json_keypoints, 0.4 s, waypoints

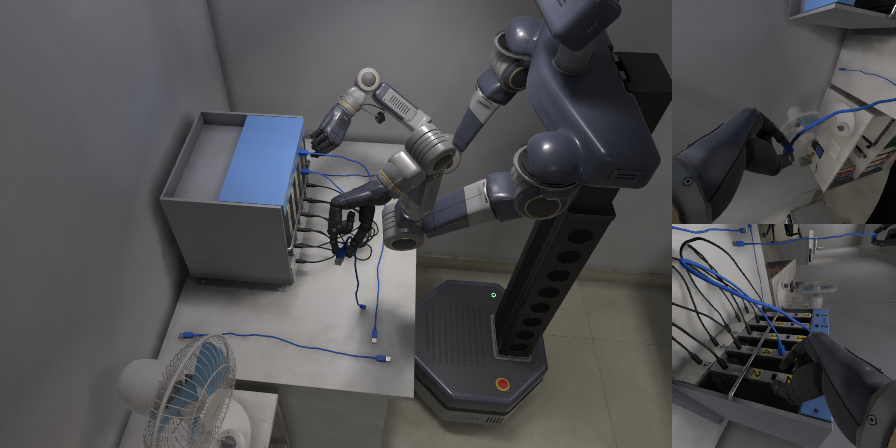R 586 -127 253, 72 7 -69, -5 100 5, 8, tips 15 30 125, 16 63 125, 7 43 74, -10 40 66, -21 40 59. L 452 382 479, 14 71 -69, -98 18 -2, 1, tips 14 -36 125, 15 -61 126, 7 -45 65, -10 -43 57, -21 -41 52. Base. Camera 391 948 1234, 8 -63 -77, -99 -11 -2
{"right": {"points": [499.4, -135.3, 335.9, 586.9, -141.5, 252.8, 585.6, -113.2, 254.1], "thumb": [15.4, 29.9, 124.7], "index": [15.6, 63.3, 125.0], "middle": [6.6, 43.1, 73.8], "ring": [-9.9, 40.1, 66.2], "little": [-21.1, 39.6, 59.2]}, "left": {"points": [435.0, 297.0, 562.2, 441.8, 384.1, 479.3, 462.8, 380.2, 479.7], "thumb": [14.4, -36.2, 124.7], "index": [15.5, -60.5, 126.1], "middle": [6.9, -44.7, 65.0], "ring": [-10.1, -42.9, 57.2], "little": [-21.4, -41.3, 51.9]}, "base": [0.0, 0.0, 0.000]}

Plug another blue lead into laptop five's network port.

{"right": {"points": [499.1, -135.3, 336.3, 586.6, -141.3, 253.2, 585.3, -113.2, 254.6], "thumb": [15.4, 30.0, 124.7], "index": [14.7, 62.9, 124.9], "middle": [6.6, 43.2, 73.6], "ring": [-10.0, 40.3, 65.6], "little": [-20.8, 39.5, 59.1]}, "left": {"points": [438.8, 297.9, 598.3, 453.8, 385.1, 516.6, 473.1, 379.9, 517.1], "thumb": [15.2, -45.2, 121.5], "index": [16.8, -51.1, 122.8], "middle": [6.9, -44.7, 62.9], "ring": [-10.2, -42.9, 57.1], "little": [-21.4, -41.3, 50.9]}, "base": [0.1, 0.0, 0.000]}
